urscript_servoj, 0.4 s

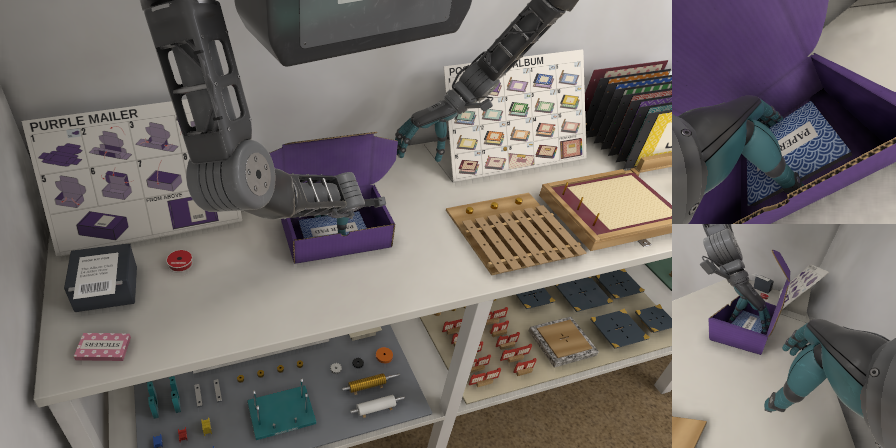R joints 1 76 -71 96 -22 31 55, 172 -317 119, -16 25 -95, 38 91 18, 83, tips 15 -2 125, 21 95 126, 4 96 126, -12 97 122. L joints -30 3 -51 78 109 40 -100, 117 -54 16, 2 -1 -100, -97 23 -2, 96, tips 15 15 122, 21 -107 124, 3 -105 125, -13 -106 121. Torso joints 764. Base. Camera -752 426 908, 66 -36 -66, -46 -89 3
servoj([0.0239, 1.3250, -1.2336, 1.6840, -0.3807, 0.5352, 0.9546]) # right
rq_move(35) # right
set_thumb([0.015, -0.002, 0.125]) # right
set_index([0.021, 0.095, 0.126]) # right
set_middle([0.004, 0.096, 0.126]) # right
set_ring([-0.012, 0.097, 0.122]) # right
servoj([-0.5294, 0.0599, -0.8932, 1.3632, 1.9044, 0.6979, -1.7489]) # left
rq_move(0) # left
set_thumb([0.015, 0.015, 0.122]) # left
set_index([0.021, -0.107, 0.124]) # left
set_middle([0.003, -0.105, 0.125]) # left
set_ring([-0.013, -0.106, 0.121]) # left
set_torso([0.764])
set_base([0.000, 0.000, 0.0000])

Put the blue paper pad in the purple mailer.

rq_move(33) # right
servoj([-0.5967, 0.0904, -0.8937, 1.5243, 1.9726, 0.7415, -1.8805]) # left
set_index([0.021, -0.108, 0.123]) # left
set_middle([0.003, -0.107, 0.125]) # left
set_ring([-0.013, -0.106, 0.122]) # left
set_base([0.000, 0.000, 0.0002])
